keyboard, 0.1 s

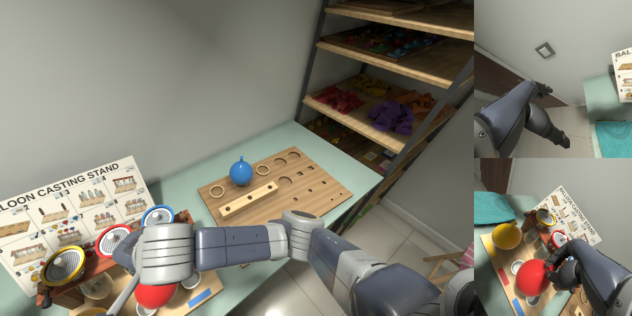R -198 487 149, -1 100 0, -88 -1 47, 2, tips 14 36 124, 24 53 126, 6 53 125, -10 43 56, -22 42 51. L -692 303 -44, 1 100 0, 87 0 -49, 96, tips 15 12 123, 21 -106 124, 4 -106 125, -13 -107 122, -28 -104 102. Base. Camera 1547, 0 70 71, 100 0 0

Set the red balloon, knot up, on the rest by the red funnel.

R> a12 f9 s6 x2
